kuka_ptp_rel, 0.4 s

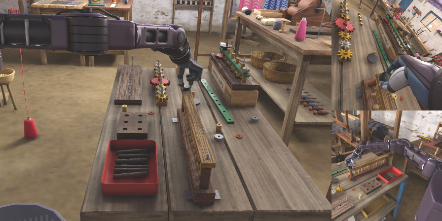R joints 95 38 -104 67 -87 44 -172, 658 -186 123, 0 0 -100, 92 39 0, 11, tips 13 23 104, 12 58 106, 6 37 62, -8 34 55, -18 33 50. Torso joints 612. Base. Camera 217 -1013 482, 37 82 -43, 92 -39 5

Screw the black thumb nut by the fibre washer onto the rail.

PTP_REL {A1 1.18, A2 -0.71, A3 -2.22, A4 0.88, A5 -4.34, A6 -0.12, A7 10.23}
GRIP(0.0)
SET_thumb({thumb_x 2.3, thumb_y 18.0, thumb_z -9.7})
SET_index({index_x 4.3, index_y -18.3, index_z -11.2})
SET_middle({middle_x 0.1, middle_y 0.1, middle_z -4.1})
SET_ring({ring_x 0.0, ring_y 0.0, ring_z -3.0})
SET_little({little_x 0.8, little_y 0.1, little_z -2.1})
